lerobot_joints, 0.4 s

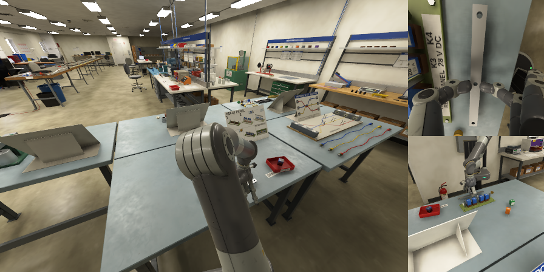R joints -40 30 -67 120 19 61 100, 486 -123 28, 0 0 -100, -96 -28 0, 14, tips 0 -21 158, 30 114 166, 0 17 160, -30 115 165. Torso joints 676. Base. Camera 29 143 696, 83 -13 -54, -15 -99 0
{"j1.pos": -39.8, "j2.pos": 30.2, "j3.pos": -66.6, "j4.pos": 120.2, "j5.pos": 18.8, "j6.pos": 61.4, "j7.pos": 99.9, "grip.pos": 9, "thumb_x.pos": 0.0, "thumb_y.pos": -20.6, "thumb_z.pos": 158.1, "index_x.pos": 30.3, "index_y.pos": 114.2, "index_z.pos": 165.8, "middle_x.pos": 0.0, "middle_y.pos": 17.0, "middle_z.pos": 160.1, "ring_x.pos": -30.3, "ring_y.pos": 114.9, "ring_z.pos": 164.9, "t1.pos": 675.6, "forward.pos": 0.0, "left.pos": 0.0, "turn_left.pos": 0.0}

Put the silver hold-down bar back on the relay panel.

{"j1.pos": -42.4, "j2.pos": 28.0, "j3.pos": -69.6, "j4.pos": 118.8, "j5.pos": 14.5, "j6.pos": 64.8, "j7.pos": 101.3, "grip.pos": 0, "thumb_x.pos": 0.0, "thumb_y.pos": -12.6, "thumb_z.pos": 154.2, "index_x.pos": 30.3, "index_y.pos": 114.3, "index_z.pos": 166.2, "middle_x.pos": 0.0, "middle_y.pos": 4.9, "middle_z.pos": 154.2, "ring_x.pos": -30.3, "ring_y.pos": 105.4, "ring_z.pos": 170.1, "t1.pos": 675.6, "forward.pos": 0.1, "left.pos": 0.0, "turn_left.pos": 0.0}
